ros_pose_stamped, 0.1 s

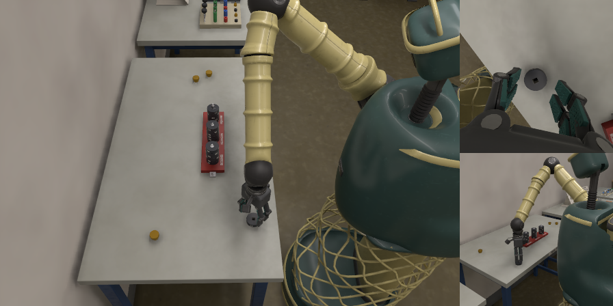R 474 117 56, 0 0 -100, 77 -64 0, 66. Base. Camera 509 769 1153, 5 -64 -77, -100 -8 1
pose: {position: {x: 0.4738, y: 0.1173, z: 0.0556}, orientation: {x: -0.904, y: -0.427, z: -0.001, w: 0.002}}
gripper: {position: 0.0664}
base: {forward: 0.0000, left: 0.0000, turn_left: 0.000}

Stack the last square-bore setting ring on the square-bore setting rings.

pose: {position: {x: 0.4739, y: 0.1180, z: 0.0546}, orientation: {x: -0.905, y: -0.426, z: -0.002, w: 0.005}}
